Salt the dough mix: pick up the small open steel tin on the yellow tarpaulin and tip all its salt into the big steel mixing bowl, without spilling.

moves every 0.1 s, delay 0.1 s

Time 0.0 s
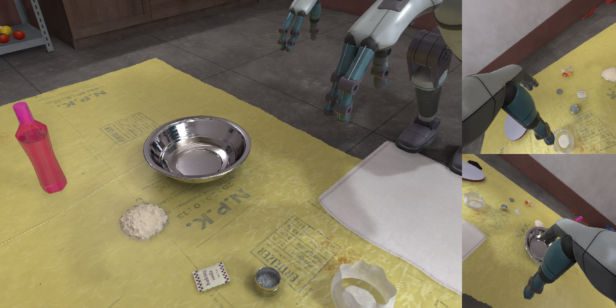C537 R558593527500600500427500431119t521486652i530630654m506630655e644533637 L553563376499600500572500569119t521514652i530370654m506370654e661580405

hold
R496503495t500503501i500497501m500496500
R489507487498501499500t500507501i500493501m500493500
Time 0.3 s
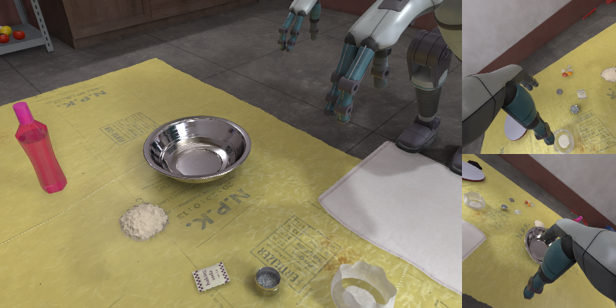C537 R558593527500600500427500431119t521487652i530629654m506630655e644533637 L553563376499600500572500569119t521514652i530370654m506370654e661580404

R480513476497503498500t500510501i500490501m500490500
R473517467496504498500t500506500i500490500m500490500
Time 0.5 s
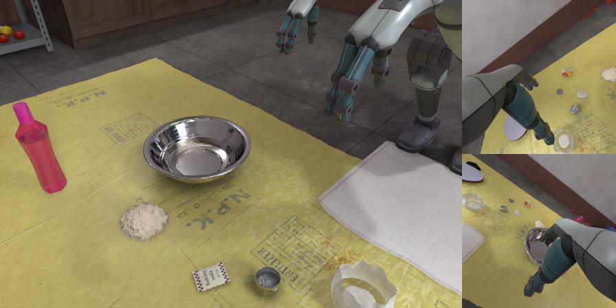C537 R555595523502600499426500432112t521492653i530623655m506625654e640536636 L553563376499600500572500569119t521514652i530370654m506370654e661580404

R468520459496504498500t500505500i500497500m500495500
R467522455495504498500t500501500i500501500m500499500
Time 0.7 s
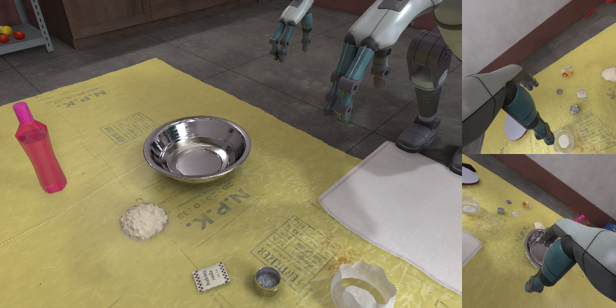C537 R548599515503600496424500435101t521496653i530617655m506618654e632543632 L553563376499600500572500569119t521514652i530370654m506370654e661580405

R467523452495505498500t500508501i500497500m500498500
R468523450494505498500t500502500i500499500
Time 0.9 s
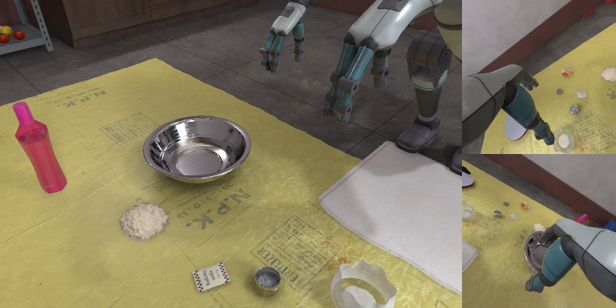C537 R541604505505600493422499437100t522498653i530619655m506618654e622550625 L553563376499600500572500569119t521514652i530370654m506370654e661580405

R469523449494504498500t500502500i500501500m500499500e472541455
R471524449494504498500t500507500i500496500m500497500
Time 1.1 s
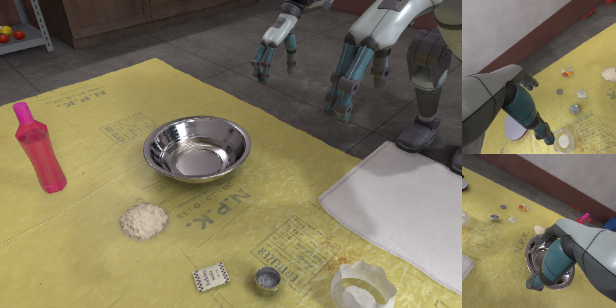C537 R535609495507599489420498440095t522501654i530617655m506616654e613559617 L553563376499600500572500569119t521514652i530370654m506370654e661580404

R473524448494505498500t500499500i500499500m500499500
R474524447494505498500t500501500m500499500
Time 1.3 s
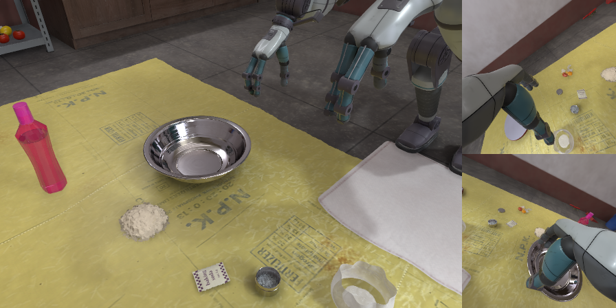C537 R528614483508599485418498442090t522504654i530615655m506615654e608567606 L553563376499600500572500569119t521514652i530370654m506370654e661580405

R476524446494505498500t500496500i500501500m500501500
R477525446494505498500
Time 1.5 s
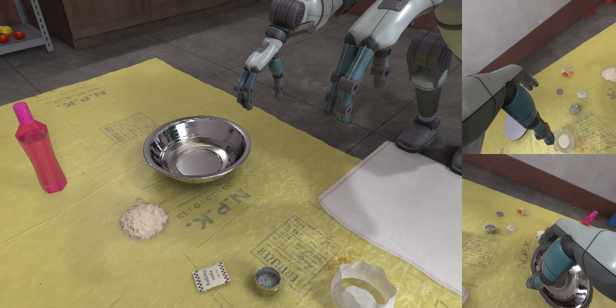C537 R523619472510598481416498445092t521503654i530616655m506615654e603574595 L553563376499600500572500569119t521514652i530370654m506370654e661580405

R480526445494505498500
R481526445494505498500
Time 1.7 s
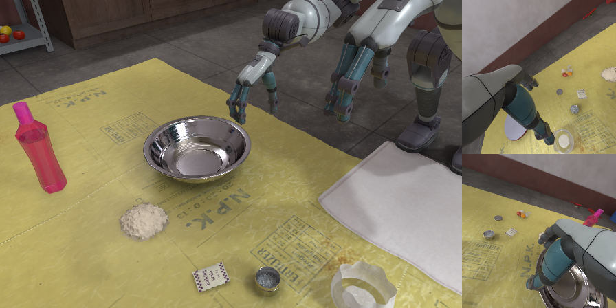C537 R518625460511597477414497449094t521501654i530616655m506616654e600581584 L553563376499600500572500569119t521514652i530370654m506370654e661580405

R483527445494505499500
R485528445494505498500
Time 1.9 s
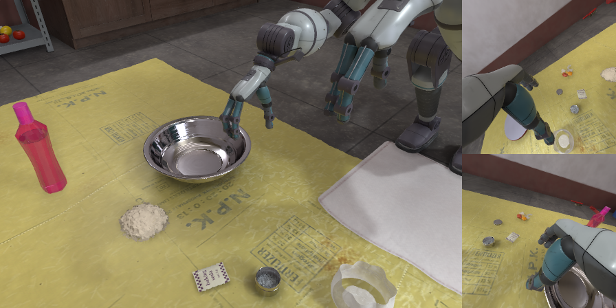C537 R514630448512595473413497452095t521500654i530616655m506616654e599586571 L553563376499600500572500569119t521514652i530370654m506370654e661580405

R488529444494505498500
R490529444494506498500
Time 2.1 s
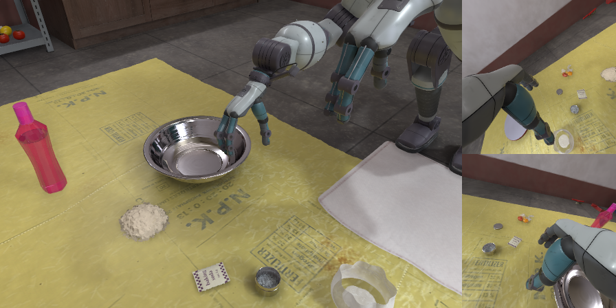C537 R511636436513594469411497455095t521500654i530616655m506616654e598590559 L553563376499600500572500569119t521514652i530370654m506370654e661580405

R494530444494506498500
R497531444494506498500
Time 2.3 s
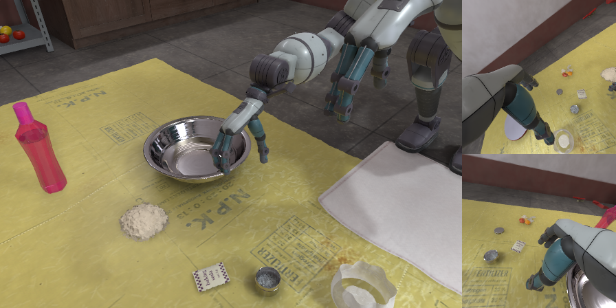C537 R509642424514592464409497458095t521500654i530616655m506616654e598593547 L553563376499600500572500569119t521514652i530370654m506370654e661580405

R501534445493506498500
R505535446493506498500e505503451
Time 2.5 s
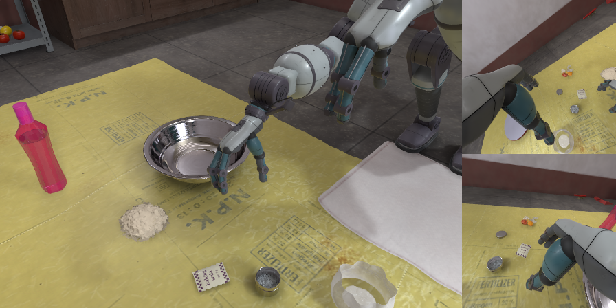C537 R508649412514590460407498462095t521500654i530616655m506616654e598595535 L553563376499600500572500569119t521514652i530370654m506370654e661580405

R510536448493507498500e495497463
R515537450493507497500e492495468
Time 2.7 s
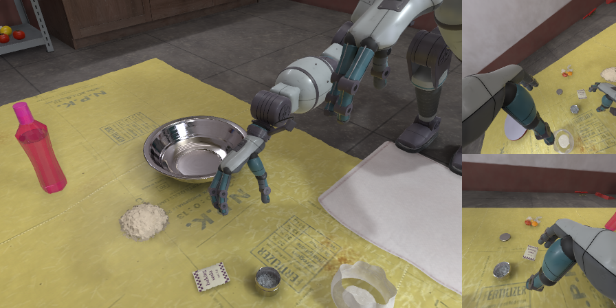C537 R509656401514588455406498466095t521500654i530616655m506616654e599595524 L553563376499600500572500569119t521514652i530370654m506370654e661580405

R520536456493506497500e501497467
R523534463494506497500e515501465
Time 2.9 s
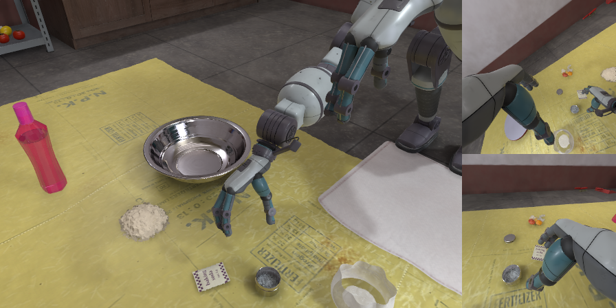C537 R512663390514585450404499471095t521500654i530616655m506616654e596593517 L553563376499600500572500569119t521514652i530370654m506370654e661580404

R523529473495505498500
R521523480496504499500
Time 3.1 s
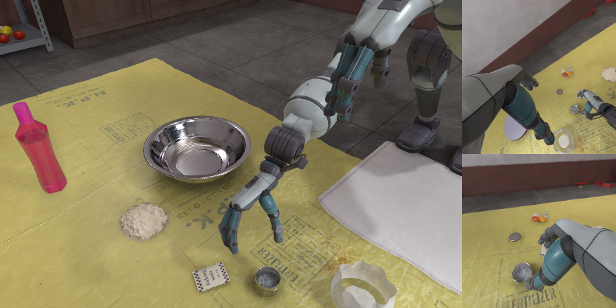C537 R517670383514583446403500475095t521500654i530616655m506616654e598593510 L553563376499600500572500569119t521514652i530370654m506370654e661580404

R514515489497503499500
hold
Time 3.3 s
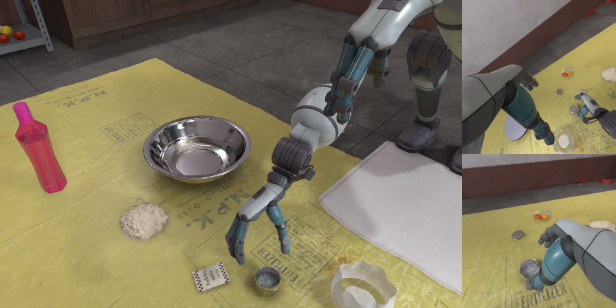C537 R521674379513581443403500477095t521500654i530615655m506616654e602594504 L553563376499600500572500569119t521514652i530370654m506370654e661580404

R502501500
hold
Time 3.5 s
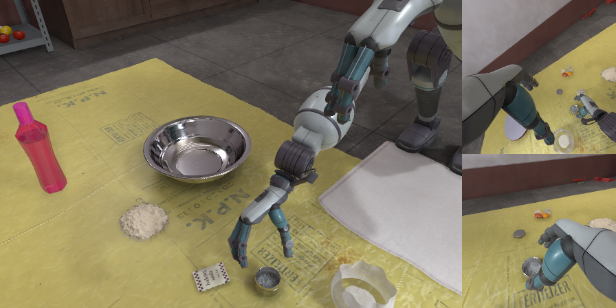C537 R521675378513581443403500478095t521500654i530616655m506616654e604594503 L553563376499600500572500569119t521514652i530370654m506370654e661580404

R500501500t500499500i500501500
R500504498t500502500i500498500m500496500
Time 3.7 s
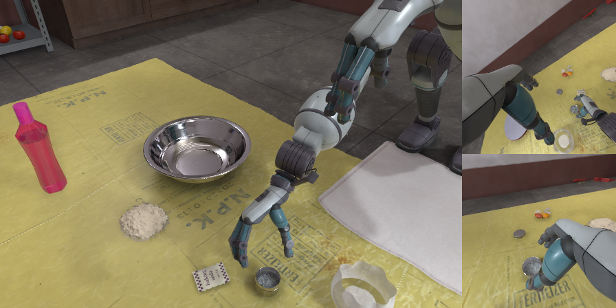C537 R522675378513581443403500478095t521500654i530616655m506616654e604594503 L554563376499600500572500569119t521514652i530370654m506370654e661580404

R501510496t500506500i500494500m500493500 L500500500
R503517494t500509500i500491500m500490500
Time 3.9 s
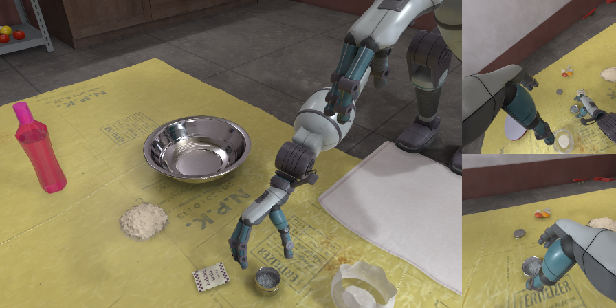C537 R522676378513581443403500478092t521501654i530615655m506613654e604594502 L553563376499600500572500569119t521514652i530370654m506370654e661580404

R504521492t500510500i500491500m500495500
R504521490t500503500i500497500m500495500
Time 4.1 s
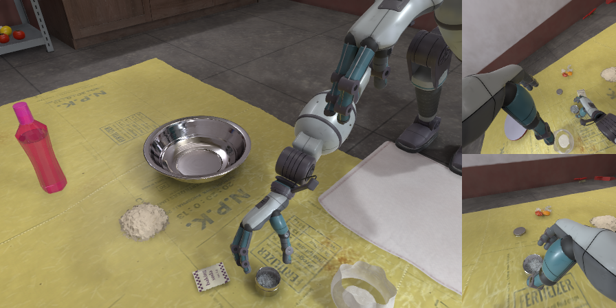C537 R522680377513581443403500478080t521507654i530608655m506607654e604593499 L553563376499600500572500569119t521514652i530370654m506370654e661580404

R502519491t500502500i500497500
R502516493t500498500i500501500m500499500
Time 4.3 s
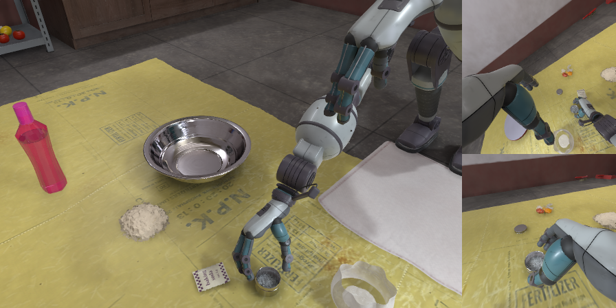C537 R523685374513581443403500478075t522510654i530606655m506605654e603592495 L553563376499600500572500569119t521514652i530370654m506370654e661580404

R501511494t500506500i500496500m500499500
R501507497t500500499i500500499
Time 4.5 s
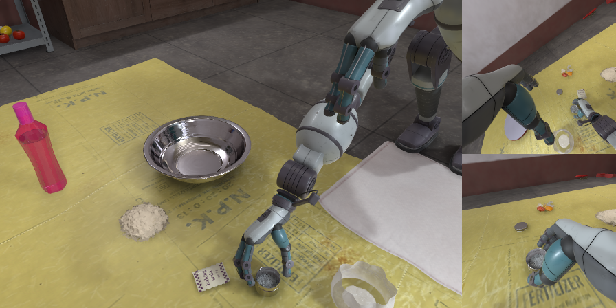C537 R523688373513581443403500478075t522509654i530605655m506604655e602590491 L553563376499600500572500569119t521514652i530370654m506370654e661580404

Rt500499500i500501500
Rt500507500i500495500m500497500
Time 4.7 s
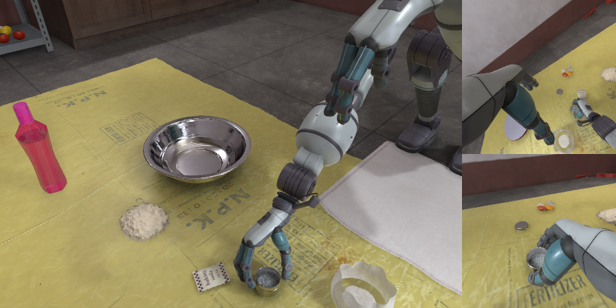C537 R523689372513581443403500478072t522512653i530604655m506604655e601589489 L554563376499600500572500569119t521514652i530370654m506370654e661580404

Rt500501500i500499500m499500500
Rt500499500m500499500
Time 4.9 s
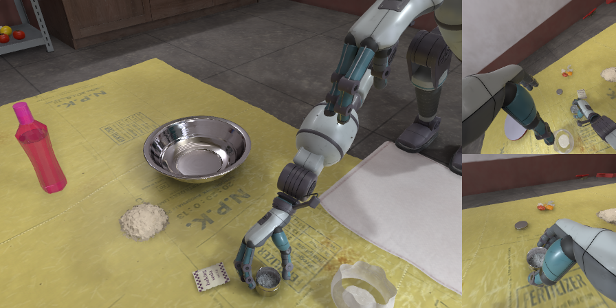C537 R523689372513581443403500478067t522514654i530602655m506603655e601589489 L554563376499600500572500569119t521514652i530370654m506370654e661580404

Rt499500500i500499500m500497500
Rt500504500i500495500m500495500
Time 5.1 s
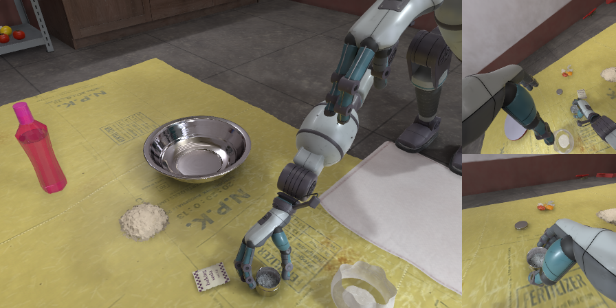C537 R523689372513581443403500478070t521512653i530603655m506603655e602589489 L554563376499600500572500569119t521514652i530370654m506370654e661580404

Rm500495500
Rt500504500i500495500m500495500
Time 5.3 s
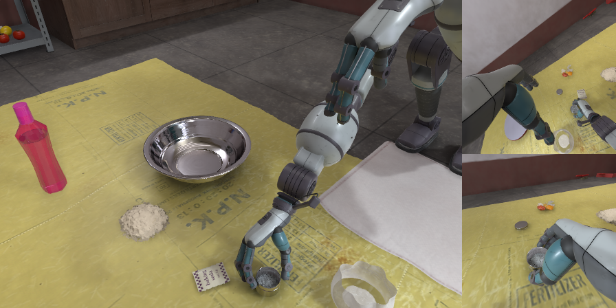C537 R523689372513581443403500478063t521515653i530599655m506599655e602589489 L554563376499600500572500569119t521514652i530370654m506370654e661580404

Rt500504500i500495500m500495500
Rt500504500i500495500m500495500
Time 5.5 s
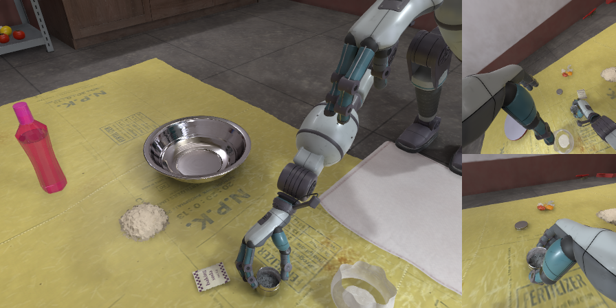C537 R523689372513581443403500478059t521517653i530597655m506596655e602589489 L554563376499600500572500569119t521514652i530370654m506370654e661580404

Rt500499500i501500500m500495500
Rt500504499i500498499m500499499
Rt501512499i500493499m500498499
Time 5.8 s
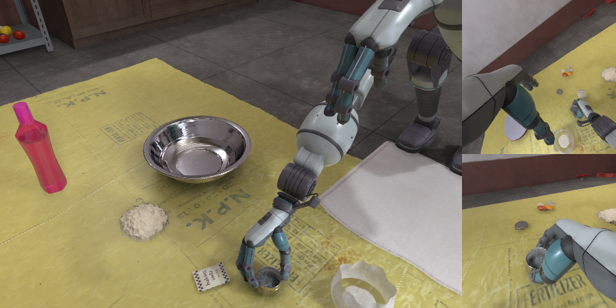C537 R523689372513581443403500478057t521517654i530595655m506594655e602589489 L554563376499600500572500569119t521514652i530370654m506370654e661580404

Rt501519498i500489499m500496499
R499495501t501518498i500489499m500495499
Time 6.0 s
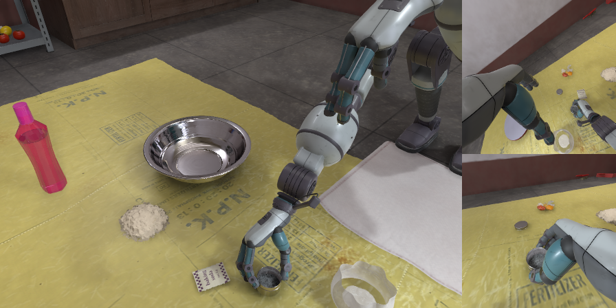C537 R523689373513581443403500478055t522518653i530594654m506594654e602589489 L553563376499600500572500569119t521514652i530370654m506370654e661580404

R499487502t501519497i499487498m500492498
R497478506
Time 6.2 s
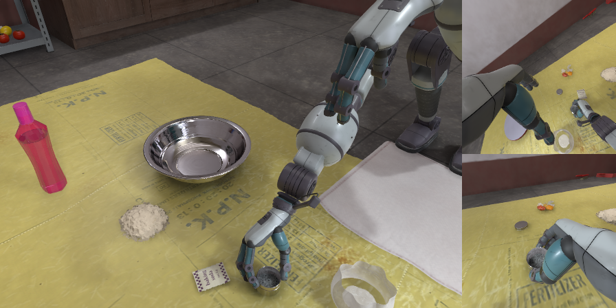C537 R523688373513581443403500478054t521520653i530594655m505594655e602589489 L553563376499600500572500569119t521514652i530370654m506370654e661580404

R495470510
R492465519i500487498
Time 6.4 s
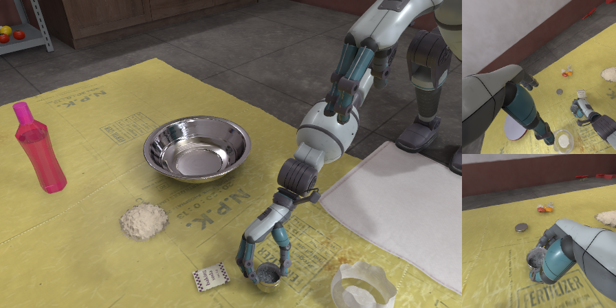C537 R523684374513581443402500478054t521520653i530594655m505594654e603591493 L553563376499600500572500569119t521514652i530370654m506370654e661580404

R489462526e496509543
R484464536
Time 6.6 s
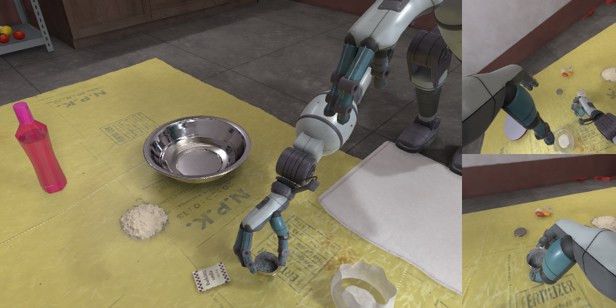C537 R521676377513581443402500478054t521520653i530594655m505594654e605594500 L553563376499600500572500569119t521514652i530370654m506370654e661580404

R481468541
R478474546
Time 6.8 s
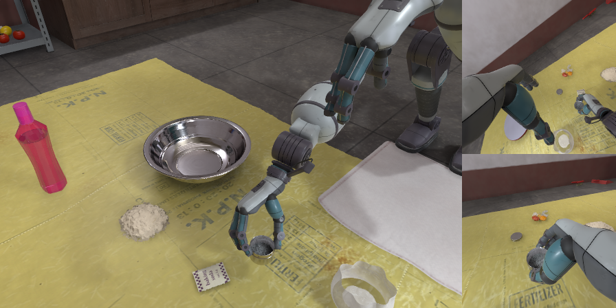C537 R518668384513581443402500478053t521520653i530594655m505594654e603595510 L553563376499600500572500569119t521514652i530370654m506370654e661580404

R477478549
R476482550
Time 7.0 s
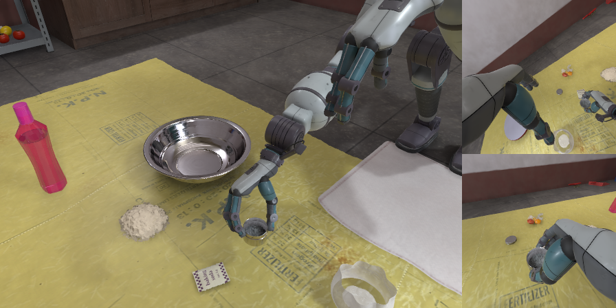C537 R514663394513581443402500478053t521520653i530594655m505594654e601596520 L554563376499600500572500569119t521514652i530370654m506370654e661580404

R476486551
R475488551e480488547
